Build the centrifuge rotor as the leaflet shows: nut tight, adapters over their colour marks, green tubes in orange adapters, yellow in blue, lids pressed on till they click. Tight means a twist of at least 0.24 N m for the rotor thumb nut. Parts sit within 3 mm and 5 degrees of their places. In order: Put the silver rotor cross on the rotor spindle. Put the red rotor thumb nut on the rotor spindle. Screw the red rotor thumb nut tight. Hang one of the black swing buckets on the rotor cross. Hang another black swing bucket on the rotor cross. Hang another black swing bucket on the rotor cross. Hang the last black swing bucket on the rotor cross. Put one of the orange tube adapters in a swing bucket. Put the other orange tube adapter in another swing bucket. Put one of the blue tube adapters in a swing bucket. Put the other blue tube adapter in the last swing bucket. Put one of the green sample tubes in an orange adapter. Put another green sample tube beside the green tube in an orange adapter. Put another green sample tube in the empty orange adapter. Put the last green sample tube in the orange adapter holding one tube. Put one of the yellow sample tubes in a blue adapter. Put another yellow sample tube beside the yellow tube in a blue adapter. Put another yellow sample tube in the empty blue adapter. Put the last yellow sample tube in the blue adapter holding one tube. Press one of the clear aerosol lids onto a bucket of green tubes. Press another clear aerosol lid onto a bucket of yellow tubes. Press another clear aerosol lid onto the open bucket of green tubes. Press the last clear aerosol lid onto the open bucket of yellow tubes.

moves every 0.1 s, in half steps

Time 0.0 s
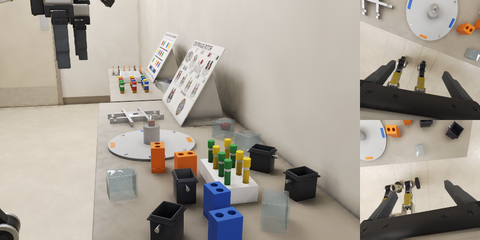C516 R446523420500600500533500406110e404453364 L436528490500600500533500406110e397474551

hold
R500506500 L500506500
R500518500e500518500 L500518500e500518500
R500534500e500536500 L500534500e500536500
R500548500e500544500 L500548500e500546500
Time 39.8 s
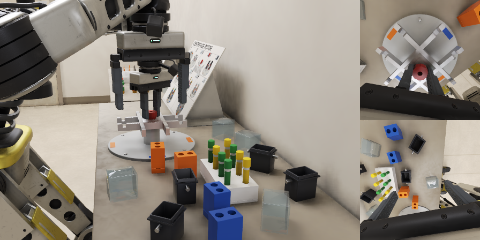C516 R488541411500600500408500462110e452513355 L481572501500600500420500440031e464504570

L500500500500548500500
hold
L500500500500502500500
hold
hold
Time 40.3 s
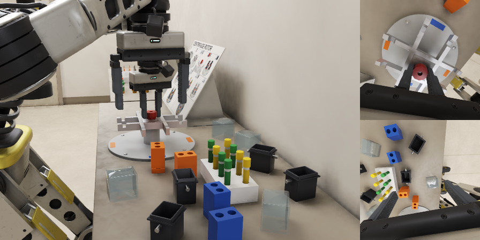C516 R488541411500600500408500462110e452513355 L481572501500600500409500458031e464503570

L500500500500500500515
L500500500500500500511
hold
hold
L500500500500484500500
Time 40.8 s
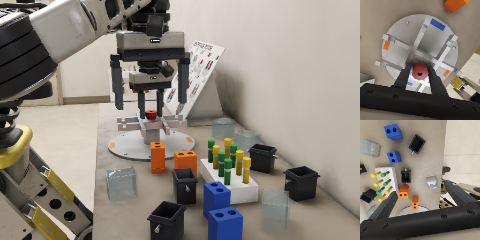C516 R488541411500600500408500462110e452513355 L481572501500600500410500457042e464503570

L500500500500444500500
L500500500500412500500
L500500500500400500500
L500500500500398500500
L500500500500398500500e500492498
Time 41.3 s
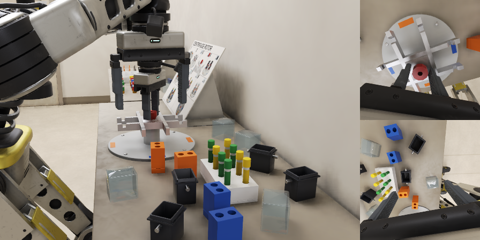C516 R488541411500600500408500462110e452513355 L481572501500600500471500404042e464503570

L500500500500398500500
L500500500500398500500
L500500500500398500500
L500500500500398500500
L500500500500396500500e500494496
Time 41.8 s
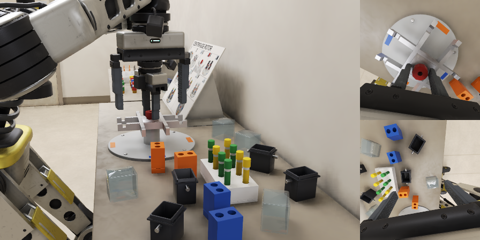C516 R488541411500600500408500462110e452513355 L481572501500600500562500422042e464502570

L500500500500396500500
L500500500500398500500
L500500500500398500500e500492498
L500500500500398500500
L500500500500398500500
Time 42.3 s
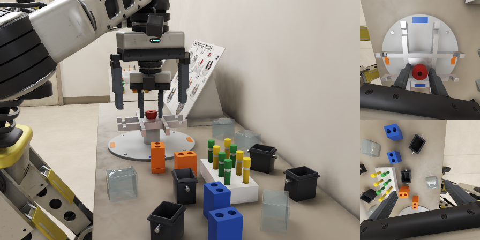C516 R488541411500600500408500462110e452513355 L481572501500600500600500506042e464501569

L500500500500398500500
L500500500500398500500e498490500
L500500500500398500500
L500500500500398500500
L500498500500398500500
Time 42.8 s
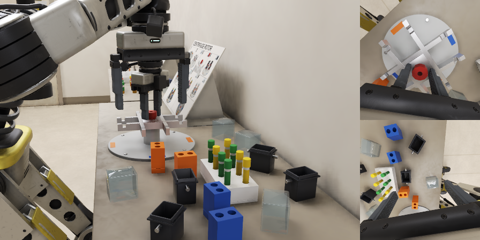C516 R488541411500600500408500462110e452513355 L481572501500600500552500585042e464499569

L500500500500398500500
L500500500500398500500
L500500500500398500500e501490494
L500500500502398500500
L500500500502398500500
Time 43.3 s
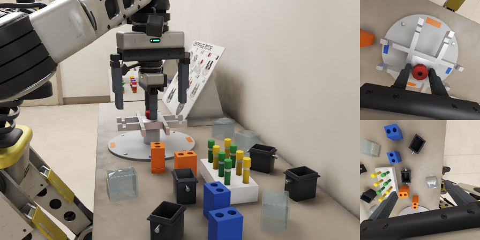C516 R488541411500600500408500462110e452513355 L481572501500600500460500592042e464497568

L500500500500398500500
L500500500500398500500e498488498
L500500500500408500500
L500500500500436500500
L500500500500464500480
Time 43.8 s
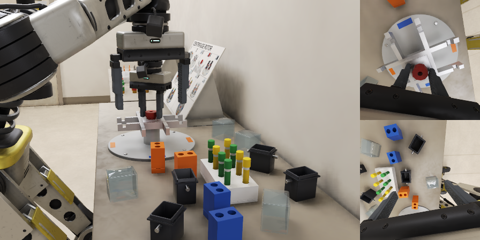C516 R488541411500600500408500462110e452513355 L481572501500600500407500538042e464495568

hold
L500500500500496500500
hold
L500500500500516500500
L500500500500558500500
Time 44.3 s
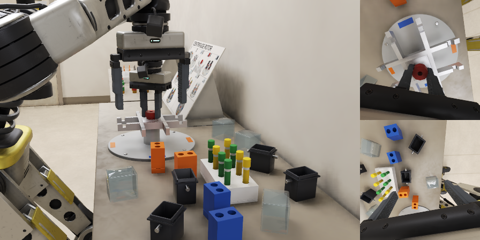C516 R488541411500600500408500462110e452513355 L481572501500600500408500538031e464495568

L500500500500592500500
L500500500500604500500
L500500500500604500500e500502502
L500500500500604500500
L500500500500606500500
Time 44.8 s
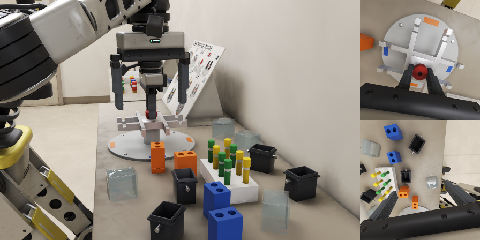C516 R488541411500600500408500462110e452513355 L481572501500600500485500599031e464497568

L500500500500606500500
L500500500500604500500
L500500500500604500500
L500500500500606500500e500502502
L500500500500606500500
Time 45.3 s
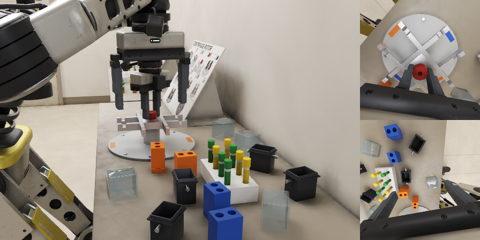C516 R488541411500600500408500462110e452513355 L481572501500600500574500567031e464499569

L500500500500604500500
L500500500500604500500
L500500500500606500500
L500500500500606500500e500500502
L500500500500606500500
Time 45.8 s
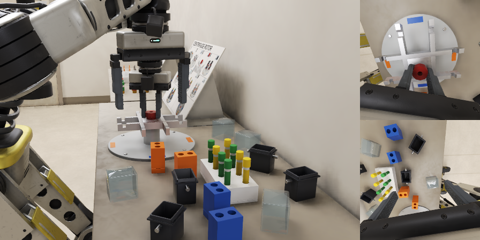C516 R488541411500600500408500462110e452513355 L481572501500600500599500485031e464501569

L500500500500604500500
L500500500500604500500
L500500500500606500500
L502500500500606500500e500502500
L502500500500604500500
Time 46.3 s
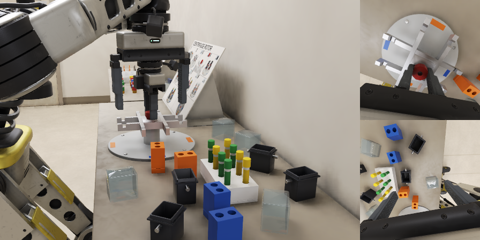C516 R488541411500600500408500462110e452513355 L481572501500600500542500409031e464502570

L502500500500604500500
L502500500500606500500
L502500500500606500500e500500500
L502500500500604500500
L502500500500604500500
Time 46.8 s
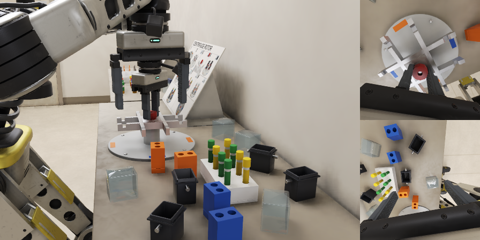C516 R488541411500600500408500462110e452513355 L481572501500600500440500420031e464503570

L502500500500606500500
L500500500500590500500
L500500500500548500500
L500500500500514500500
hold
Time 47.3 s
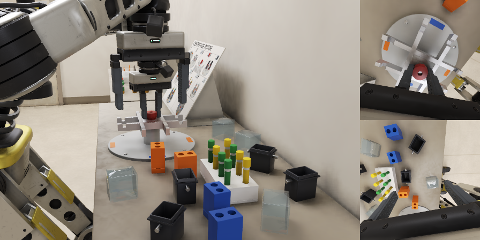C516 R488541411500600500408500462110e452513355 L481572501500600500408500460031e464505570

hold
L500500500500500500514
L500500500500500500511
hold
hold
L500500500500484500500
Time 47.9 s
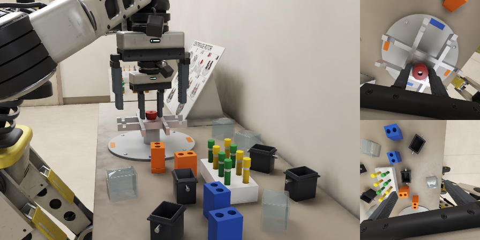C516 R488541411500600500408500462110e452513355 L481572501500600500408500460042e464505570

L500500500500446500500e500490496
L500500500500412500500
L500500498500400500500
L500500500500398500500
L500500500500398500500
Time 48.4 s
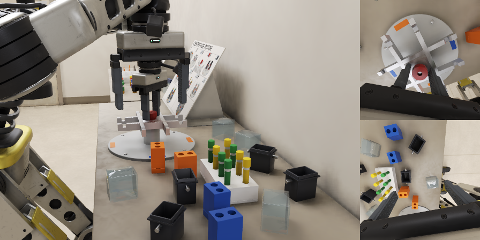C516 R488541411500600500408500462110e452513355 L481572501500600500460500408042e464503570

L500500500500400500500
L500500500500400500500e500492498
L500500500500398500500
L500500500500398500500
L500500500500398500500
